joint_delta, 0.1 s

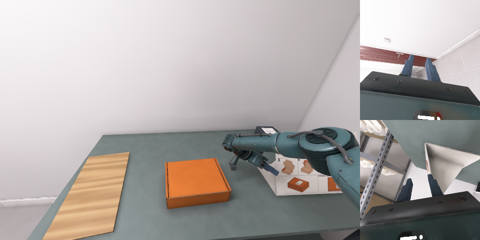R joints 88 20 -130 57 76 -104 -71, 520 -380 134, -25 -83 -50, 86 4 -51, 40. L joints 39 108 -101 96 -52 -47 85, 291 736 175, 75 61 -25, -13 -23 -96, 30. Torso joints 492. Base. Head 1 30. Camera 120 2 606, 87 2 -50, 2 -100 0

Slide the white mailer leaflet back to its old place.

R480501498474490520490500 L500500501501501500499500 B500500500
